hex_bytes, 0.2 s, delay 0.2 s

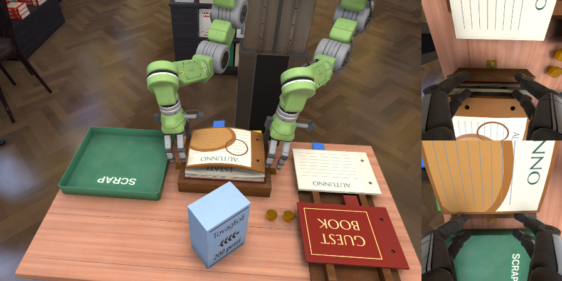R -96 683 678, 11 99 -1, -8 0 -100, 80, tips 19 -48 147, 18 48 147, -18 48 147, -18 -48 147. L 186 684 654, -12 99 1, -8 0 -100, 80, tips 18 48 147, 18 -48 147, -18 -48 146, -18 48 147. Base. Camera 1609, 0 69 72, 100 0 0

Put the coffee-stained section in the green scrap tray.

7FB8007FE8008008005D18008008008008008008008008008008008008008008008008008005DA8008008008008008008007FD80C800800800800800800
